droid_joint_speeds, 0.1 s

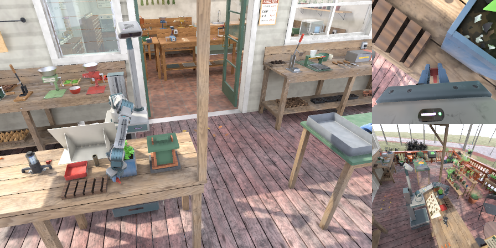R joints -16 70 -33 53 19 77 132, 693 -14 55, -24 -21 -95, -65 76 -1, 19. Torso joints 592. Base. Camera 1790 224 1034, -85 16 -51, 20 98 -3

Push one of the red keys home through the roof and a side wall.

[-0.04, -0.28, 0.11, -0.09, -0.09, -0.07, -0.53, 1.00, 0.000, 0.000, 0.000, 0.00]
